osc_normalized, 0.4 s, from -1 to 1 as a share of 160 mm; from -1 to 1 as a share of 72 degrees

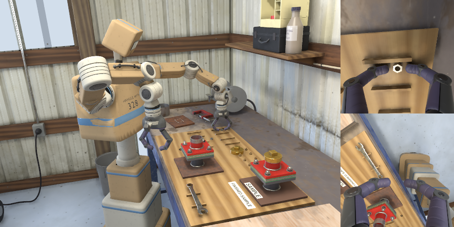R 301 -303 242, 0 0 -100, -100 0 0, 24, tips 0 -21 130, 0 20 130. L 429 488 14, 0 0 -100, 88 47 0, 31, tips 0 24 130, 0 -24 131. Base. Camera 713 -1279 740, -32 89 -32, 95 31 -7

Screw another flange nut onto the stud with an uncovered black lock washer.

[0.000, 0.000, 0.000, 0.000, 0.000, 0.000, 0.61, 0.000, 0.000, 0.000, 0.000, 0.000, 0.000, -0.004, 0.002, -0.004, 0.000, 0.000, 0.000, 0.71, 0.000, -0.022, 0.000, 0.000, 0.039, 0.000, 0.000, 0.000, 0.000]
